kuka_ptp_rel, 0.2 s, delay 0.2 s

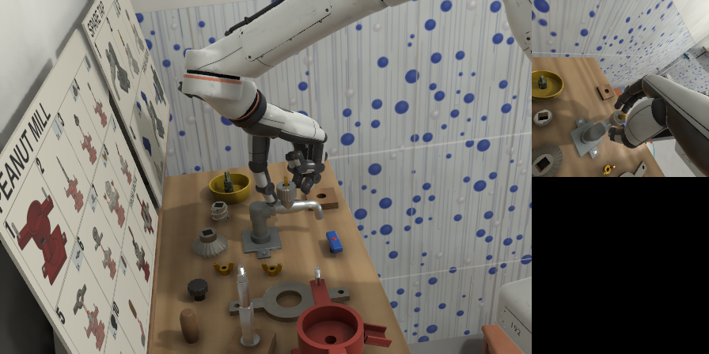R joints 39 29 91 -62 98 100, 395 -436 108, 0 1 -100, -93 -38 0, 47, tips 21 32 177, 34 101 178, 8 101 178, -14 57 89, -31 56 81. Torso joints 464. Base. Camera 654 479 668, -21 -85 -49, -96 28 -9

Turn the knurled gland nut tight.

PTP_REL {A1 1.71, A2 -6.90, A3 9.59, A4 -0.27, A5 -18.76, A6 -7.79}
GRIP(47.4)
